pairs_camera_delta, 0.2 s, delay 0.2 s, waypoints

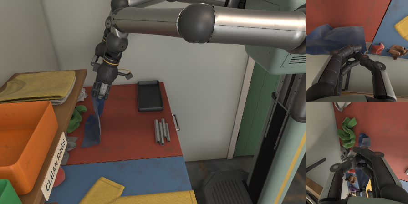R -249 -136 1043, -39 79 47, 91 25 33, 0, tips 0 2 140, 23 -1 143, 0 11 148, -23 -2 143. L -210 -26 899, -37 78 51, 12 58 -81, 0, tips 0 4 143, 23 1 143, 0 -12 147, -23 0 143. Base. Camera 1511, -3 -84 -54

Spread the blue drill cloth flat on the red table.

R: position x=+24 y=+23 z=+10 rotation rx=+0.0 ry=+3.1 rz=-2.6 thumb thumb_x=+0 thumb_y=+6 thumb_z=-3 index index_x=+0 index_y=+1 index_z=+0 middle middle_x=+0 middle_y=-13 middle_z=-6 ring ring_x=+0 ring_y=+1 ring_z=+0 | L: position x=+24 y=+21 z=+6 rotation rx=-0.3 ry=+2.9 rz=-2.7 thumb thumb_x=+0 thumb_y=-10 thumb_z=-6 index index_x=+0 index_y=+0 index_z=+0 middle middle_x=+0 middle_y=+12 middle_z=-5 ring ring_x=+0 ring_y=+0 ring_z=+0 | base forward=+1 left=+0 turn_left=+0.0
